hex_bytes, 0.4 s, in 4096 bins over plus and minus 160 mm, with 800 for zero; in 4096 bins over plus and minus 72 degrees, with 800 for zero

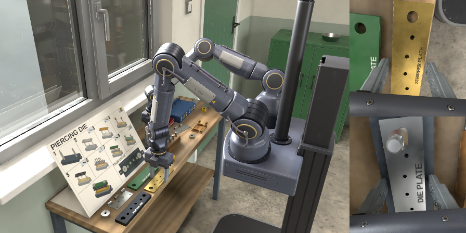R -95 822 1368, 0 100 0, 89 0 -46, 61. L -56 843 1067, 0 100 0, 89 0 -46, 55. Base. Camera 862, 0 46 89, 100 -1 0

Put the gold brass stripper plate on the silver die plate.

80080080080080080072980380083F8008008007F2800800800
